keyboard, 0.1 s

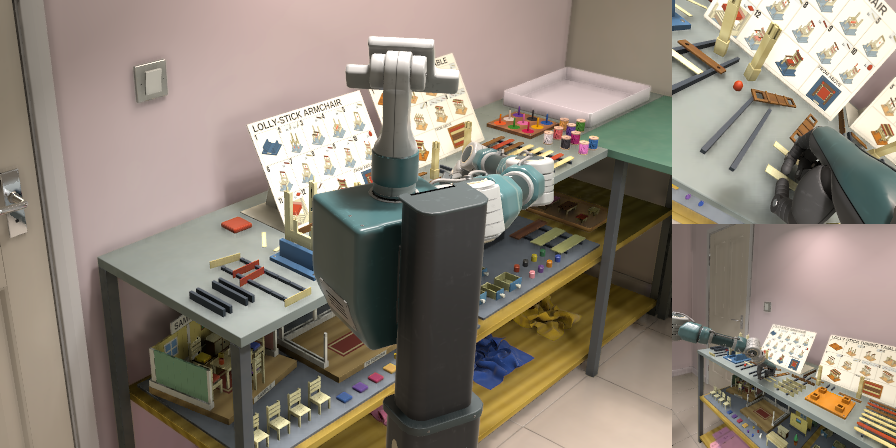R 250 1034 2169, -3 100 1, -72 -3 70, 0, tips 18 34 106, 19 55 108, 6 43 70, -10 40 62, -21 39 56. Base. Camera 1037, 0 43 90, 100 -1 0

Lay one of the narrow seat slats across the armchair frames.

> a4 r10 s3 middle 0 0 -1 ring 0 0 -1 little -1 1 -2
